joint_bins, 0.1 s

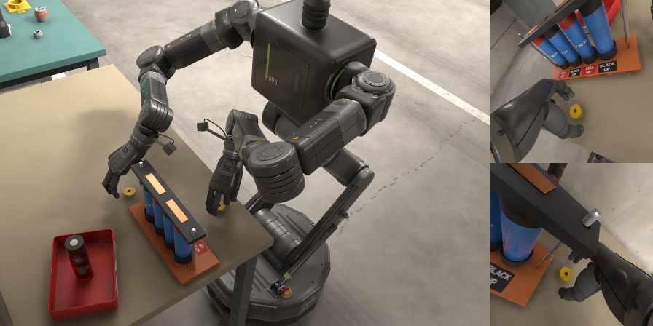R joints 53 35 -65 108 25 -82 65, 499 -125 35, 0 0 -100, 100 -3 0, 64, tips 15 7 124, 24 86 125, 7 86 125, -10 41 66, -21 39 60. L joints 90 11 -117 126 53 -103 154, 325 56 35, 0 0 -100, -84 -55 0, 64, tips 14 -7 124, 24 -86 125, 6 -86 125, -10 -40 66, -21 -39 59. Torso joints 272. Base. Camera 805 651 925, -49 -52 -69, -78 62 9

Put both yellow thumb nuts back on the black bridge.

127 128 128 127 127 129 128 161 128 130 128 128 126 128 128 126 128 128 128 128 128 128 128 127 128 127 128 127 129 128 161 128 126 128 128 130 128 128 130 128 128 128 128 128 128 128 128 128 128 128
